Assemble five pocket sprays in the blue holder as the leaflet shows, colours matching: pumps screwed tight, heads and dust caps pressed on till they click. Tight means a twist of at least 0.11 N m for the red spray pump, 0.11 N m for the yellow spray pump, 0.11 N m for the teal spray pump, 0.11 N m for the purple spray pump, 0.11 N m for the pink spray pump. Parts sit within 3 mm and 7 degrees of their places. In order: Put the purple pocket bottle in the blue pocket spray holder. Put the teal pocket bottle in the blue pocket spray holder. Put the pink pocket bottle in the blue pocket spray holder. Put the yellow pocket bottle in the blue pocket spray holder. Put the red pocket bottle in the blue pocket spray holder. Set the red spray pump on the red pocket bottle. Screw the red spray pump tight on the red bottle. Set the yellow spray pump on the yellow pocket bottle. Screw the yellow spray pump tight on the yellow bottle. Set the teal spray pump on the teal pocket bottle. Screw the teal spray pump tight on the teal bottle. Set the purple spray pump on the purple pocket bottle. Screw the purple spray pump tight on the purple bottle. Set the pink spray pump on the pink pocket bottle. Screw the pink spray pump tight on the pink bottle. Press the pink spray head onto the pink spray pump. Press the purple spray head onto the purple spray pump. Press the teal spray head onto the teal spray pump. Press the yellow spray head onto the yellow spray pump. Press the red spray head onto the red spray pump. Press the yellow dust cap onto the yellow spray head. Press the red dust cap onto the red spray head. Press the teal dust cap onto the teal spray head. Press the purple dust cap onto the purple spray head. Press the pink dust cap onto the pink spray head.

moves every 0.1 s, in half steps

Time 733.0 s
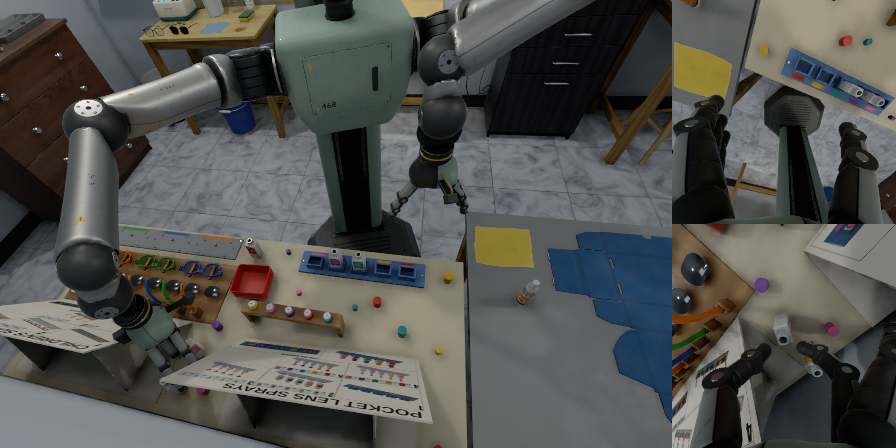C553 R396678306500600500558500419028t500476645i523602629m500522647r477602629e384586377 L538648364500600499401500490126t500576645i523426647m500426647r477426647e602554397

R503518502
R502522504
R501518503
R501510503
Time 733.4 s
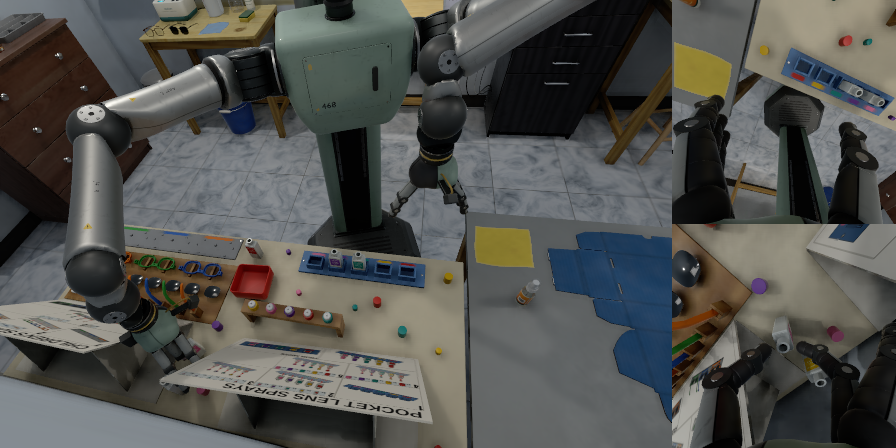C553 R396683306500600500558500419028t500476645i523602629m500522647r477602629e384588376 L538648364500600499401500490126t500576645i523426647m500426647r477426647e602554397

R502504504
R502502504
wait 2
Rt500502500m500498500
Rt500505500m500495500
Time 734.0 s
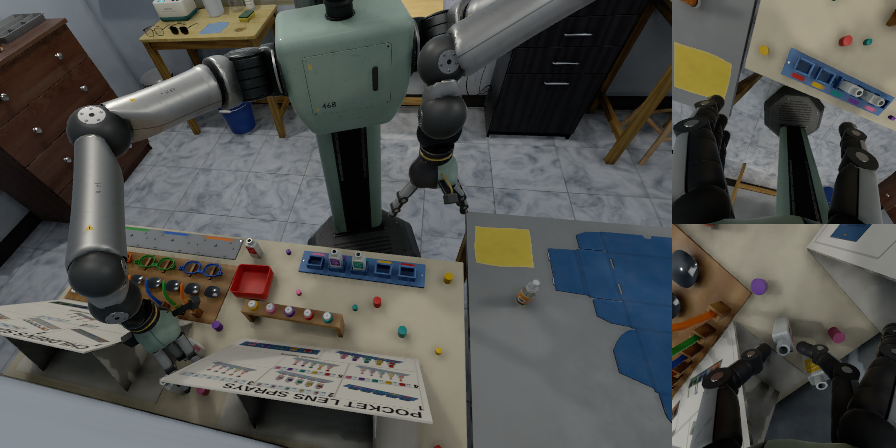C553 R396683307500600500558500419028t500476645i523602629m500522647r477602629e384589376 L538648364500600499401500490126t500576645i523426647m500426647r477426647e602554397

Rm500495500
Rt500505500m500495500
R502496501t500505500m500495500
Rt500505500m500495500
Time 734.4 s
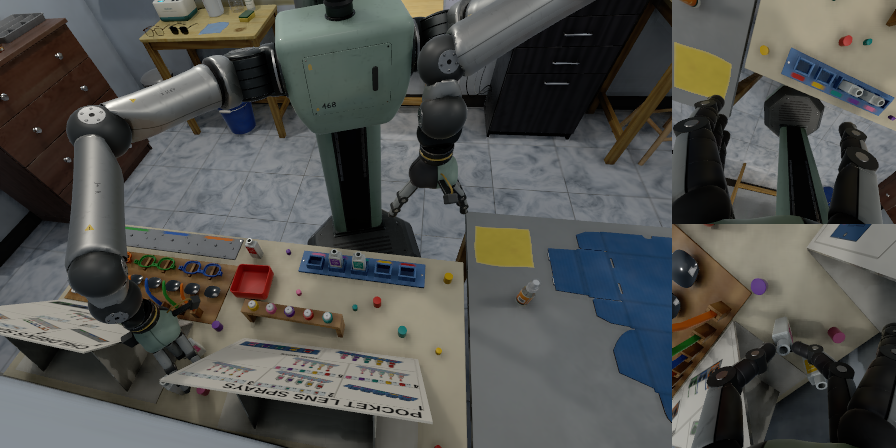C553 R396683306500600500558500419016t500482645i523602629m500516647r477602629e384589376 L538648364500600499401500490126t500576645i523426647m500426647r477426647e602554397

Rt500505500m500495500
Rt500501500m500499500
Rt500503498i500498502m500494497r500498501
Rt500506497i500494505m500489495r500494505
